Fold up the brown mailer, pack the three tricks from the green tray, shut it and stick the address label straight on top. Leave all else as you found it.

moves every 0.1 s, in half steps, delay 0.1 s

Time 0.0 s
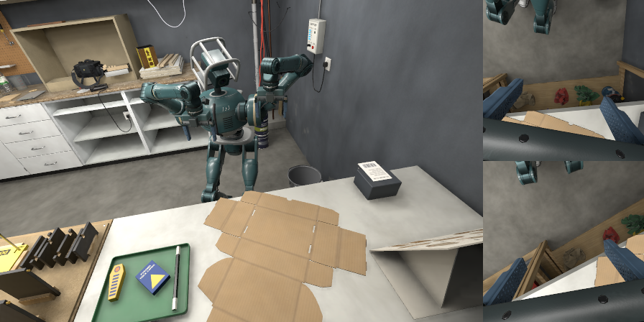C537 R444628457500600500598500480110e385586502 L522617480500600500598500481110e567582537

hold
R500498500 L500498500
R500490500e500490500 L500490500e500490500
R500480500e500478500 L500480500e500478500
R500470500e500468500 L500470500e500468500
R500462500e500462500 L500462500e500462500
R500452500e503458500 L500452500e499456498
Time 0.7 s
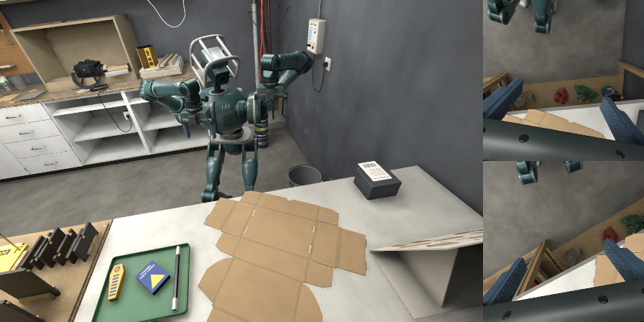C537 R444624457500600500598500480110e385582502 L522613480500600500598500481110e567578537

R500448500e503456500 L500448500e497454500
R500450500e503456500 L500450500e497456500
R500456500e501458502 L500456500e500458500
R500460500e500458500 L500460500e500460500
R500462500e499460498 L500462500e500460500
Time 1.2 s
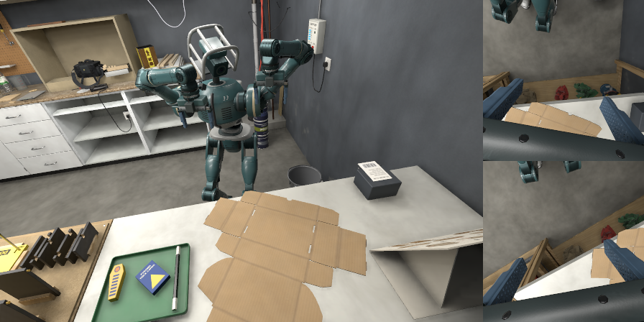C537 R444611457500600500598500480110e386570502 L522600480500600500598500481110e566566537

R500460500e500460500 L500460500e500460500
R500460500e500460500 L500460500e500460500
R500458500e500460500 L500458500e500460500
R500460500e500460500 L500460500e500460500
R500462500e500460500 L500462500e500460500
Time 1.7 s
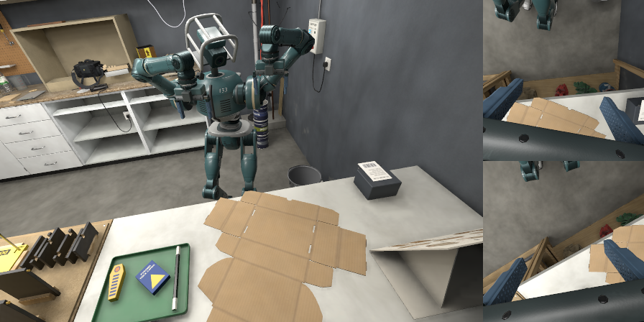C537 R444600457500600500598500480110e386559502 L522589480500600500598500481110e566555537

R500464500e499460498 L500464500e501460502
R500460500e499458498 L500460500e500460500
R500458500e500458500 L500458500e500458500
R500458500e500458500 L500458500e500458500
R500458500e500458500 L500458500e500458500
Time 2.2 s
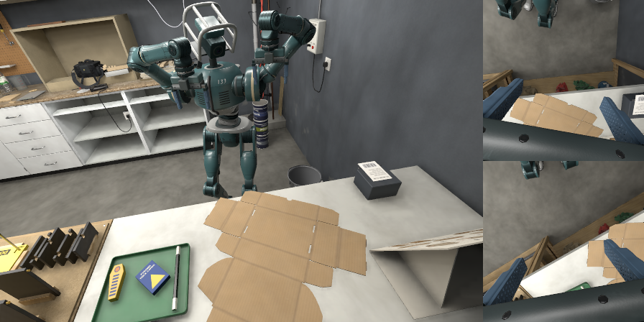C537 R444589457500600500598500480110e386548502 L521578480500600500598500481110e566544537

R500458500e500458500 L500458500e500458500
R500458500e500458500 L500458500e500458500
R500460500e500458500 L500460500e500460500
R500460500e500460500 L500462500e502460499
R500460500e500460500 L500460500e502460499
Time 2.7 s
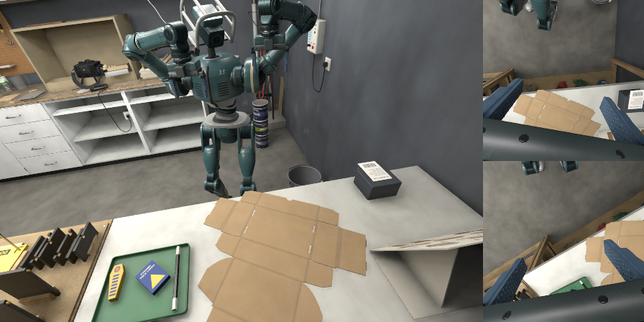C537 R444578457500600500598500480110e386537502 L521567480500600500598500481110e566533537

R500464500e499460498 L500464500e503460500
R500472500e496462498 L500472500e503462500
R500482500e497474500 L500482500e503474500
hold
L500496500
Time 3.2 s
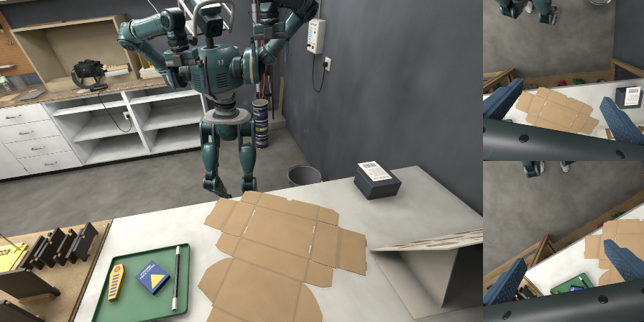C537 R444570457500600500598500480110e385527502 L522559480500600500598500481110e567523537

hold
hold
hold
hold
B504502503
B512507507
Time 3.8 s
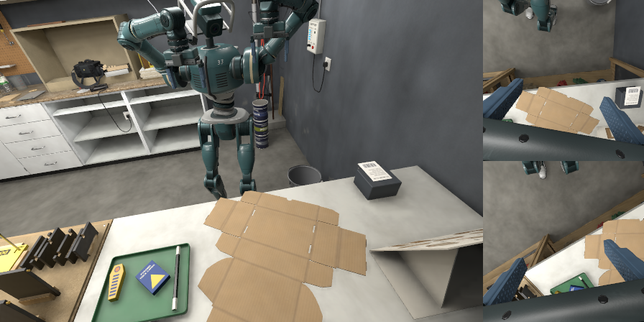C537 R444570457500600500598500480110e385527502 L522559480500600500598500481110e567523537

B521514513
B530520518
B538524524
B545528528
B550532531
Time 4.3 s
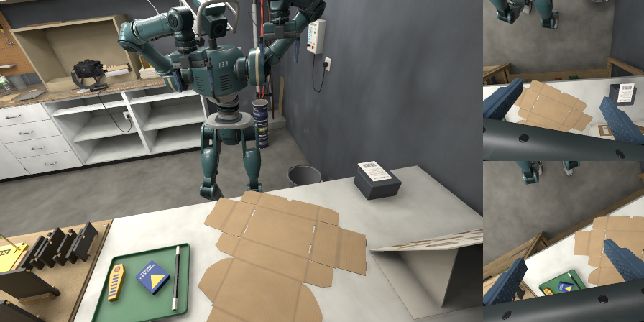C537 R455570443500600500599500486110e394527485 L531559470500600500599500486110e573523529

B554535533
B556537535
B557538536
B556537536
B554535535
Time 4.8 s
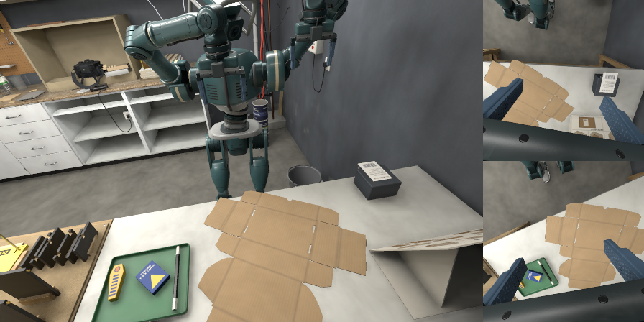C537 R483570412500600500600500498110e418527446 L556559448500600500600500498110e590523512

B551533532
B547530529
B541526525
B533521521
B524516516
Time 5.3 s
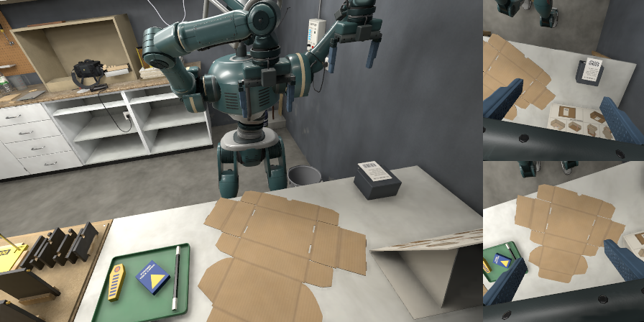C537 R513570387500600501600500510110e444527413 L581559431500600500599500510110e607523499

B516510510
hold
hold
hold
hold
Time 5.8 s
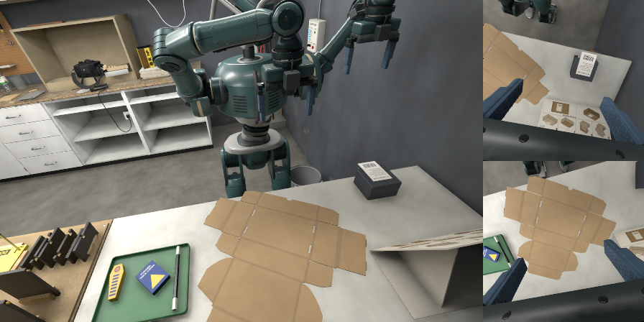C537 R522570380500600501599500513110e452527404 L588559427500600500599500513110e613523495

hold
hold
L500500500
hold
hold
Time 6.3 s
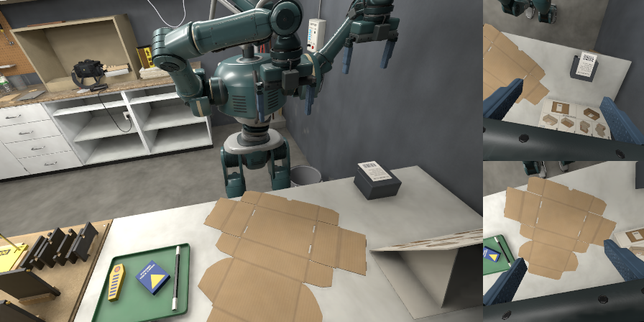C537 R522570381500600500599500513110e452527404 L588559427500600500599500513110e612523496

hold
hold
L504502499498498501500
L513504497498496504500
L522508495495494507500
L529512492495492509500
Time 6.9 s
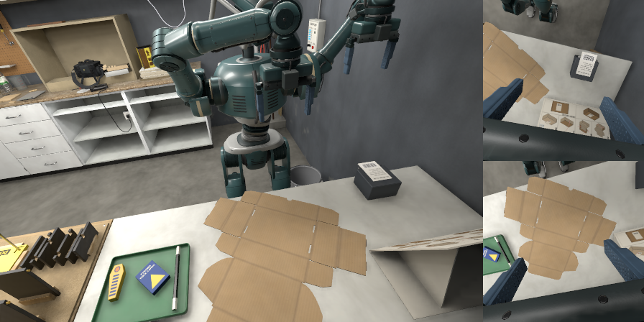C537 R522570381500600500599500513110e452527404 L589559427499600499599501515110e614524496

L538518490493492511500
L546526487493490513500e531542511
L552534485491488517500e534550511
L555544482491486517500e539562507
L554554478492486519500
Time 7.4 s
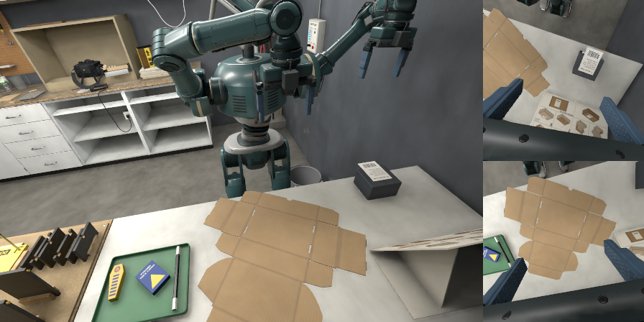C537 R522570381500600500599500513110e452527404 L600565424487599491596514523110e622535498

L549566471493488521500
L544578465495490522500e542584485
L533590458496492521500e540592476
L520600451498494520500e534594465
L503606446501498517500e528596455
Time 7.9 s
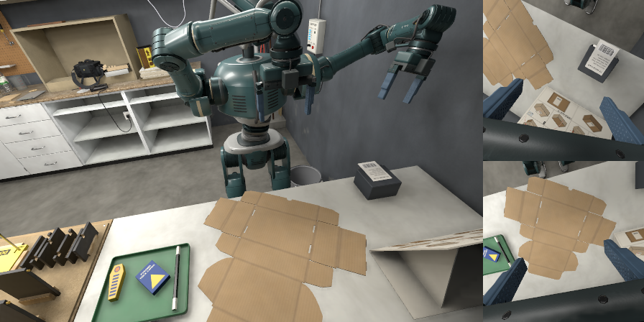C537 R522570381500600500599500513110e452527404 L613583415469594483588535531110e633556495

L486610440502502516500e522594441
L465612433503506513500e515592435
L445612431503510510500e506586424
L427608430503514508500e495576417
L413598429502520503500e485568404
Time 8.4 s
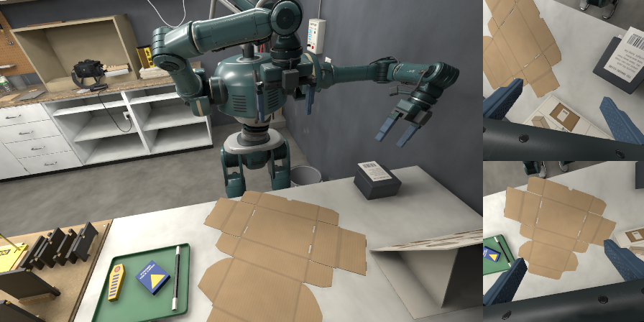C537 R522570381500600500599500513110e452527404 L607613399455588486583547530110e638582479

L401590433502522499500e477558403
L395582438498526494500e470542401
L393572442497528490500e463532402
L397560444493528485500e457524404
L405550445488530482500e454506406
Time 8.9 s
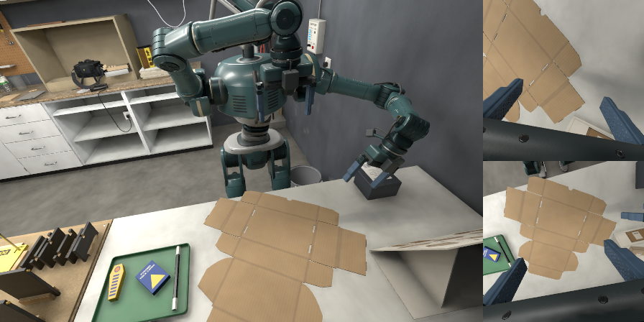C537 R522570381500600500599500513110e452527404 L581636381455589497589545511110e631596452

L419540447484530480500e454494416
L435528447481528476500e456482425
L449518449480526475500e459476435
L463510450480524475500e462474446
L473506453480522478500e467470455
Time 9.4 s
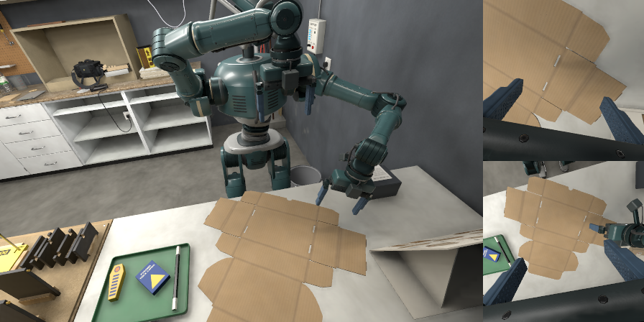C537 R522570381500600500599500513110e452527404 L561646366473596495595526482110e619594430

L481502456482518481500e471472464
L489498463485516481500e475476471
L494496469488512484500e481478479
L495496478491510489500e486484486
L497496487494506492500e490492490
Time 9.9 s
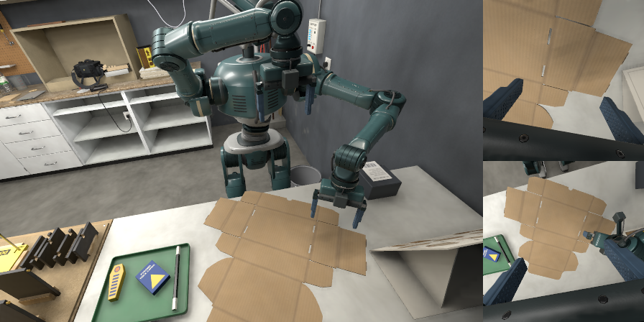C537 R522570381500600500599500513110e452527404 L556647356489598483593504464110e611587421

L499498493e499492498
Le499498498
hold
hold
R497504500500500500493 L500500500500500500494
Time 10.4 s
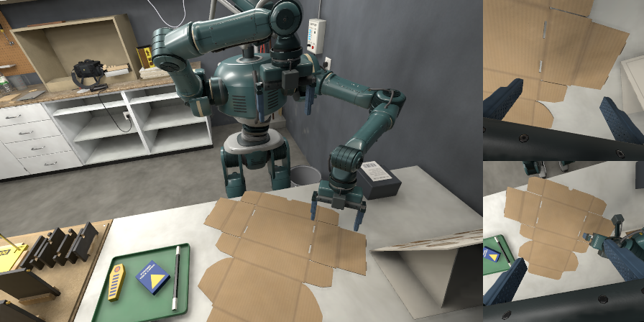C537 R522570381500600500599500513110e452527404 L556646354492598481592500461110e610586419

R487520500498504501500 L499504498
R473538498497506500487 L498508497500500500488
R466546499497508500500 L496510495
R464546500497508500493 L496510495500500500494
R464546500496508501500 L499510496
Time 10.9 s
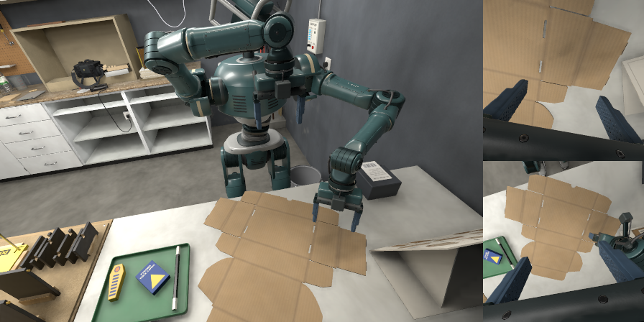C537 R517577381500600499600500509096e446528403 L555648353492598481592500461098e609586419

R466548499497508500493 L499510496500500500494
R466548499497508500500e466506499 L499510496
R466546499498508501493 L499510496498500501494
R466544499497508502500 L498510497
R466546499496508501493 L498510497500500500494
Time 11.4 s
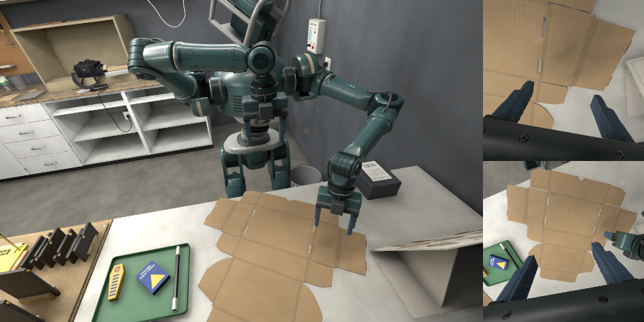C537 R508589381499600496600501502074e436531402 L555650352492598481592500461079e608588418

R466546499497508500500 L496510495
R466548499497508500493 L498510494500500500494
R466548499497508500500 L499510496
R466546499496508501493e474510503 L499508496500500500494
R466546499497508502500e477508503 L498508494
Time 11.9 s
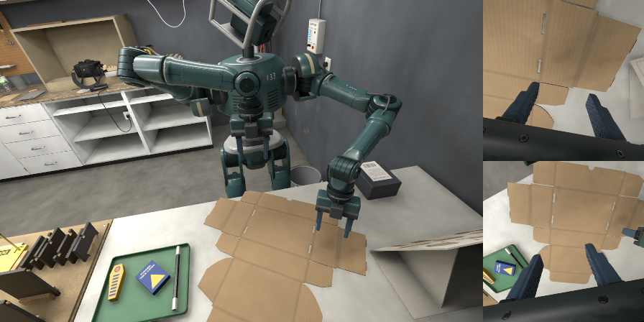C537 R498602380499600493600501494060e427535401 L554653351492598481592500461067e607589417

R463550499497508502487e476512501 L496510495500500500488
R453568499496510501500e466520499 L496514495
R442586498494514499483e460528498 L497518492500500500484
R442594498494516499500 L495520491
R451598496493516501486 L495520491500500500484
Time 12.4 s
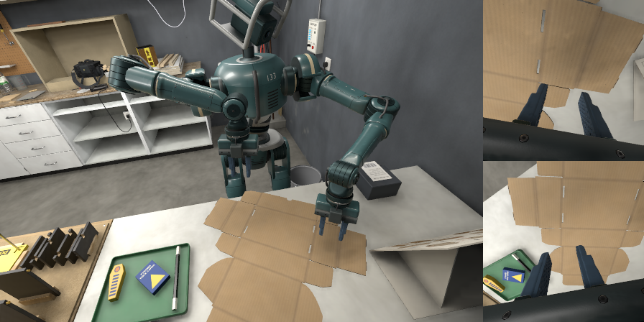C537 R487619380497599489599501485031e419539401 L553656349492598481592500461040e605591416

R462600494493516501500 L497518490
R469602494494516502490e493562475 L497518490500500500484
R475604491494516502500e492582471 L495520491
R480604491493516501491e495586474 L495520491500500500484
R481604492493516501500e494588479 L495518491
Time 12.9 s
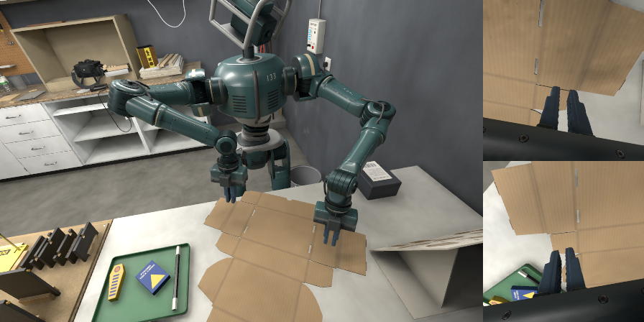C537 R477646379494599485595501470008e415555396 L552662346492598481592500461012e602593415

R482598494493514501500e494588487 L498516491
R489560496 L498512494
R496520498497502500500
hold
hold
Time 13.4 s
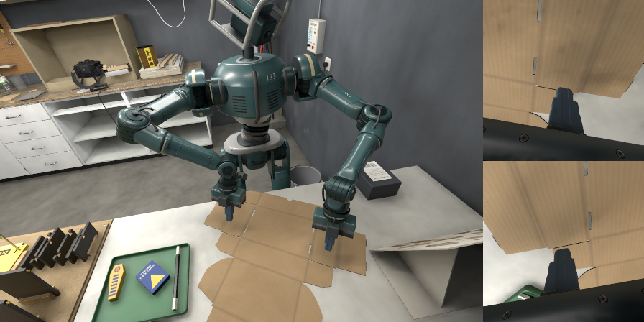C537 R473665378492598481592500461000e414571393 L551665345492598481592500461000e599595414

R499522498 L499518496
R496544495500502500500e500540497 L497538490
R496552495e498550497 L497546490
R498548497e500544500 L497540490497498500500e489514499
R499538498500500500500 L499532496e489514499
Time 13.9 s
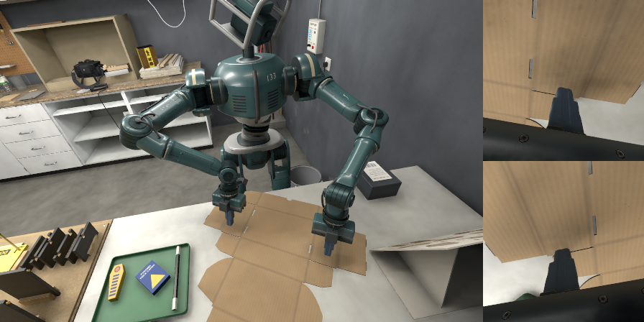C537 R473672377492598481592500460000e415577392 L551671343492598481592501462000e597598413

R500528500 L500520497
R500516500 L500512500
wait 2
L500506500
L501510502
R497506500500496500500 L503510510503496500500
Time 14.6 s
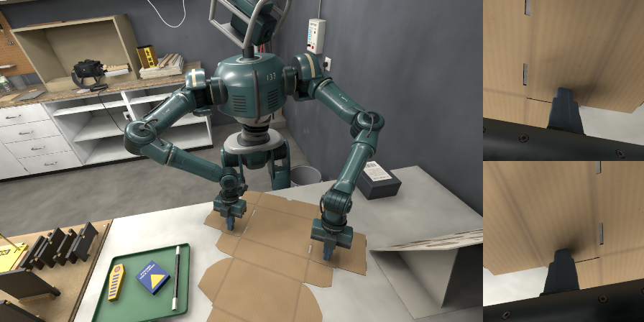C537 R473678377492598480592500461000e416582392 L551676342492598480593500462000e595600413

R496506501500492500500 L505510522503492500500
R490506500501488502500 L508510542502486499500
R487506500501482502500e480512511 L511510555502482499500
R488506494501478502500e473518514 L514512563503478500500
R491508489501476502500 L517512563503476500500
